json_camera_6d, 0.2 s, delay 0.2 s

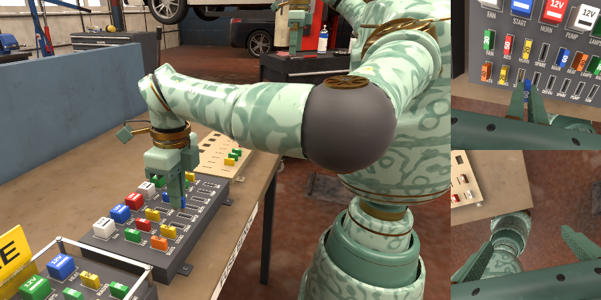R 241 -347 1014, 1 90 43, 36 -41 84, 110. L -92 94 569, 2 90 44, 36 -41 84, 8. Base. Camera 427, -1 -90 -43
{"right": {"position": [0.241, -0.347, 1.014], "rotation": [-0.933, -0.146, 0.328, 0.358, -0.406, 0.841], "gripper": 0.110}, "left": {"position": [-0.092, 0.094, 0.569], "rotation": [-0.933, -0.145, 0.330, 0.360, -0.413, 0.837], "gripper": 0.008}, "base": [0.000, 0.000, 0.000]}

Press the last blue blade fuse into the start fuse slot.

{"right": {"position": [0.240, -0.347, 1.014], "rotation": [-0.934, -0.146, 0.328, 0.358, -0.406, 0.841], "gripper": 0.110}, "left": {"position": [-0.095, 0.115, 0.568], "rotation": [-0.933, -0.147, 0.328, 0.359, -0.410, 0.838], "gripper": 0.000}, "base": [0.000, 0.000, 0.000]}
